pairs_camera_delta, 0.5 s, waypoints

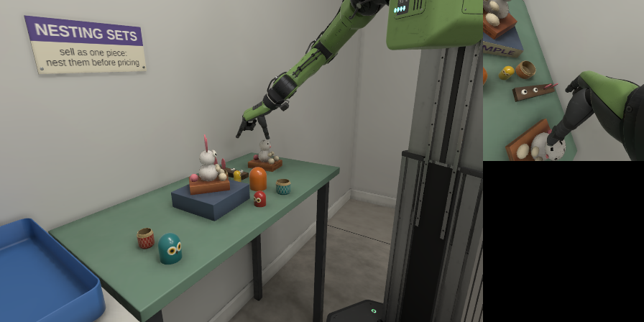R 42 -96 1083, -2 81 59, -100 -5 3, 71, tips 15 -12 123, 15 104 124, 6 44 75, -10 40 66. Base. Camera 376, -5 -95 -29

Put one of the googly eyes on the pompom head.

position x=+3 y=+66 z=+21 rotation rx=+0.0 ry=-0.1 rz=+0.1 grip=-1 thumb thumb_x=+0 thumb_y=+0 thumb_z=+0 index index_x=+1 index_y=+2 index_z=+0 middle middle_x=+0 middle_y=-1 middle_z=+1 ring ring_x=+0 ring_y=+0 ring_z=+0 | base forward=+0 left=+0 turn_left=+0.0
